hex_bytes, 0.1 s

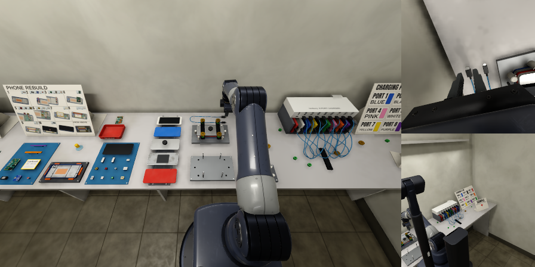R 166 706 719, 6 99 16, -2 16 -99, 24. Base. Head 0 52. Camera 1541, 0 79 61, 100 0 0

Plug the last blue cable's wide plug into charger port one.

7C37EC8837C78027FCC76800800800800800
